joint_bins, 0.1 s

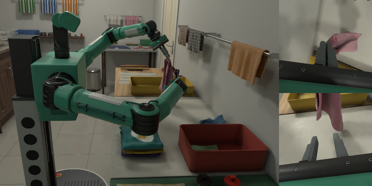R joints 85 31 -84 91 -54 40 -52, 637 57 157, 4 90 -44, 100 0 8, 34. L joints 125 51 -100 103 -83 68 -41, 644 221 335, 56 -26 -79, -81 0 -58, 2. Torso joints 503. Base. Camera 315 -1192 610, 11 93 -34, 99 -10 3

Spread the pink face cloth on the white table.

124 124 129 128 127 123 127 78 128 128 128 128 128 128 128 8 128 128 128 128
